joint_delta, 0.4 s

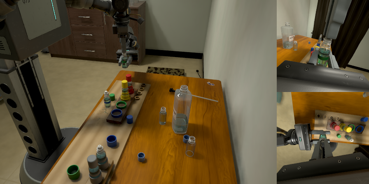R joints 117 -21 -112 82 -62 29 -7, 438 134 225, 0 0 -100, 39 -92 0, 11. L joints 53 56 -97 111 12 27 -126, 442 115 159, 17 -99 0, -99 -17 0, 28. Torso joints 706. Base. Camera 794 -728 590, -26 79 -55, 95 31 -2

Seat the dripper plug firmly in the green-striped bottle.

R494499497500502494500496 L500500500501500499500491 B500500500
